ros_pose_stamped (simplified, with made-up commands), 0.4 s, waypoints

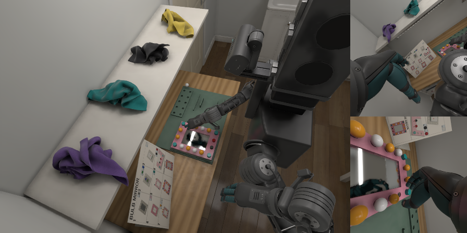R 409 -84 96, 32 -40 -86, 74 67 -3, 42, tips 15 18 124, 23 76 125, 6 75 125, -10 40 66. L 72 374 574, 0 0 -100, -100 0 0, 96, tips 15 12 123, 21 -106 124, 4 -106 125, -13 -107 122. Base. Camera 159 537 1250, 28 -47 -84, -93 -36 -11
right_pose: {position: {x: 0.4089, y: -0.0843, z: 0.0960}, orientation: {x: 0.386, y: 0.883, z: -0.121, w: 0.237}}
right_gripper: {position: 0.0423}
right_thumb: {thumb_x: 0.0146, thumb_y: 0.0181, thumb_z: 0.1242}
right_index: {index_x: 0.0235, index_y: 0.0755, index_z: 0.1252}
right_middle: {middle_x: 0.0062, middle_y: 0.0753, middle_z: 0.1255}
right_ring: {ring_x: -0.0099, ring_y: 0.0399, ring_z: 0.0657}
left_pose: {position: {x: 0.0715, y: 0.3742, z: 0.5742}, orientation: {x: 0.707, y: -0.707, z: 0.001, w: 0.000}}
left_gripper: {position: 0.0960}
left_thumb: {thumb_x: 0.0151, thumb_y: 0.0120, thumb_z: 0.1231}
left_index: {index_x: 0.0211, index_y: -0.1057, index_z: 0.1242}
left_middle: {middle_x: 0.0040, middle_y: -0.1062, middle_z: 0.1253}
left_ring: {ring_x: -0.0125, ring_y: -0.1069, ring_z: 0.1215}
base: {forward: 0.0000, left: 0.0000, turn_left: 0.000}

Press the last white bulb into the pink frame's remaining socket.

right_pose: {position: {x: 0.4735, y: -0.2245, z: 0.0960}, orientation: {x: 0.498, y: 0.835, z: -0.120, w: 0.202}}
right_thumb: {thumb_x: 0.0146, thumb_y: 0.0178, thumb_z: 0.1242}
right_index: {index_x: 0.0234, index_y: 0.0755, index_z: 0.1252}
right_ring: {ring_x: -0.0099, ring_y: 0.0399, ring_z: 0.0658}
left_pose: {position: {x: 0.0715, y: 0.3743, z: 0.5742}, orientation: {x: 0.707, y: -0.707, z: 0.000, w: 0.000}}
